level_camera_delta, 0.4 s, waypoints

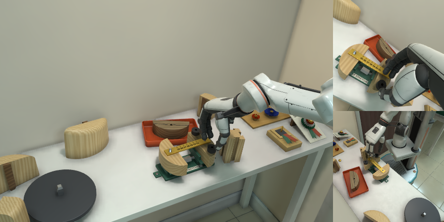R 201 741 909, 0 100 1, -46 -1 89, 40, tips 21 36 177, 34 97 178, 9 97 178, -14 57 94, -31 56 84. Base. Camera 1681, 4 57 82, 100 -6 0

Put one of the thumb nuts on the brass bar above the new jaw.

R502527497499501501499t500500500i500500500m500499500r500500500l501500499 B500500500
